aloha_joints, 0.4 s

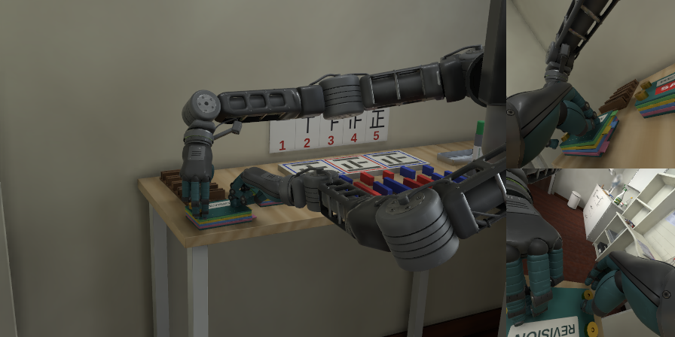R joints 74 16 -69 46 102 -73 -66, 671 -72 42, 1 2 -100, 5 100 2, 27, tips 15 26 124, 24 68 125, 7 68 126, -10 40 66. L joints 62 19 -91 94 -19 -46 90, 594 -129 37, 58 -35 -74, -63 38 -67, 0, tips 15 -49 122, 25 -50 126, 7 -51 126, -10 -41 62. Torso joints 204. Base. Camera 578 1203 541, -1 -95 -30, -100 1 2
[1.087, 0.329, -1.586, 1.648, -0.337, -0.800, 1.570, 0.00, 0.015, -0.049, 0.122, 0.025, -0.050, 0.126, 0.007, -0.051, 0.126, -0.010, -0.041, 0.062, 1.294, 0.283, -1.200, 0.796, 1.774, -1.272, -1.148, 0.28, 0.015, 0.026, 0.124, 0.024, 0.068, 0.125, 0.007, 0.068, 0.126, -0.010, 0.040, 0.066, 0.204, 0.000, 0.000, 0.000]

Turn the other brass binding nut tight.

[1.084, 0.330, -1.590, 1.643, -0.334, -0.799, 1.570, 0.00, 0.015, -0.049, 0.122, 0.022, -0.043, 0.123, 0.006, -0.045, 0.124, -0.010, -0.041, 0.062, 1.296, 0.283, -1.203, 0.798, 1.769, -1.275, -1.146, 0.29, 0.015, 0.026, 0.124, 0.024, 0.068, 0.125, 0.007, 0.068, 0.126, -0.010, 0.040, 0.065, 0.204, 0.000, 0.000, 0.000]
